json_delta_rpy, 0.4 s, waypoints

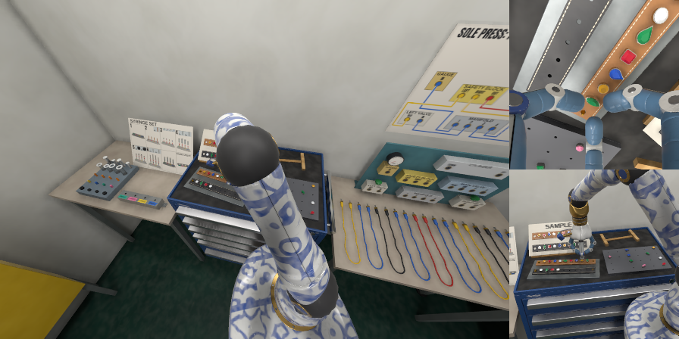R 499 140 1024, 0 1 -100, 89 -46 0, 21, tips 0 -19 132, 16 9 132, -16 9 133. Base. Camera 18 138 1604, 66 -11 -74, -17 -99 0

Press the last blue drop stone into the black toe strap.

{"arm": {"position": {"x": -9.1, "y": -169.4, "z": -1.5}, "rotation": {"roll": -0.5, "pitch": 0.0, "yaw": 28.1}, "thumb": {"thumb_x": 0.0, "thumb_y": 0.5, "thumb_z": 0.3}, "index": {"index_x": 0.2, "index_y": 0.3, "index_z": 0.2}, "middle": {"middle_x": 0.2, "middle_y": -0.1, "middle_z": -0.3}}, "base": {"forward": 0.1, "left": -0.2, "turn_left": 0.0}}
